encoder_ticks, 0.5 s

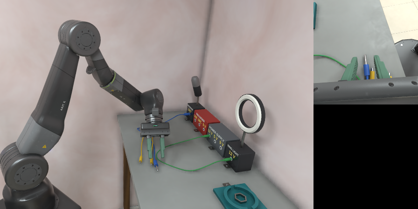R joints 14 36 95 -36 77 138, 406 -269 874, -47 -47 -75, -70 71 0, 36. Torso joints 325. Base. Camera -183 -654 1373, 77 52 -39, 58 -81 6
2204,2454,3125,1643,2930,3623,36,325,0,0,2048

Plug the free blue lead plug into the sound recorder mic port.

2229,2482,3166,1613,2859,3644,24,325,0,0,2048
